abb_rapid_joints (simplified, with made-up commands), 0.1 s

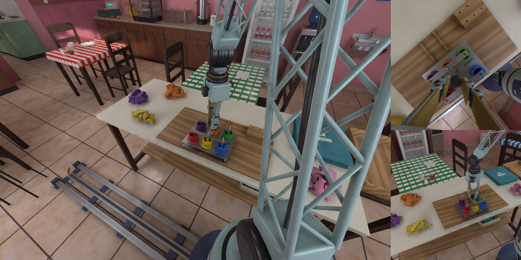R joints 13 20 128 0 32 -97, 570 -125 178, 0 0 -100, -99 12 0, 36. Torso joints 67. Base. Head -22 44. Camera 56 179 700, 66 -27 -70, -38 -93 0
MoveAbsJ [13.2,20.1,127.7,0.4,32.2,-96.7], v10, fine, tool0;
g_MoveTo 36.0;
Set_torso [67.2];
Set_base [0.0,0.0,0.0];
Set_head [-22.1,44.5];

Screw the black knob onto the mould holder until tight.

MoveAbsJ [13.3,20.1,127.7,0.4,32.1,-77.3], v10, fine, tool0;
g_MoveTo 0.2;
Set_base [0.0,-0.1,0.0];
Set_head [-22.0,44.5];
